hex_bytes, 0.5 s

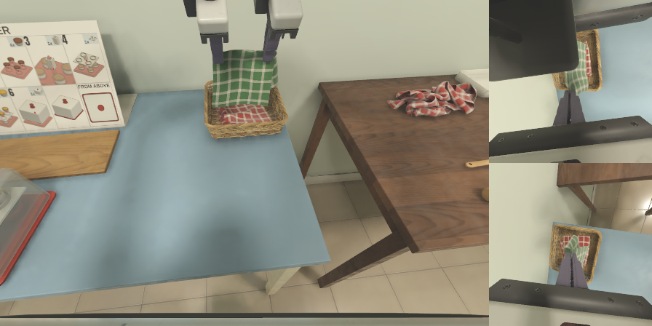R 56 228 507, -5 89 46, 9 46 -88, 3. L -62 228 496, -5 88 48, 9 48 -87, 3. Base. Head 0 52. Camera 1297, 0 79 62, 100 0 0

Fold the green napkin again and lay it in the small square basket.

7F73E8A59C0D8077F4FFF7F9441A46BDE8087EBFFF800800800800800
